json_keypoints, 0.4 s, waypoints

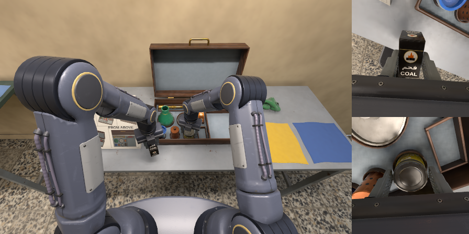R 531 -75 48, 0 0 -100, -34 -94 0, 65. L 405 111 147, 0 0 -100, 35 -94 0, 40. Base. Head 0 52. Camera 49 0 800, 62 0 -79, 0 -100 0
{"right": {"points": [531.5, -74.2, 168.1, 545.8, -34.3, 48.0, 517.1, -114.7, 48.2]}, "left": {"points": [404.5, 111.4, 267.0, 415.0, 83.0, 147.1, 394.1, 138.7, 146.8]}, "base": [0.0, 0.0, 0.000], "head": [0.000, 0.901]}

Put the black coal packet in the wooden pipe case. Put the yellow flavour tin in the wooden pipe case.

{"right": {"points": [531.1, -77.6, 220.7, 545.4, -37.7, 100.7, 516.8, -118.1, 100.8]}, "left": {"points": [405.2, 111.0, 267.3, 415.0, 83.8, 147.4, 395.3, 137.0, 147.2]}, "base": [0.0, -0.1, 0.000]}
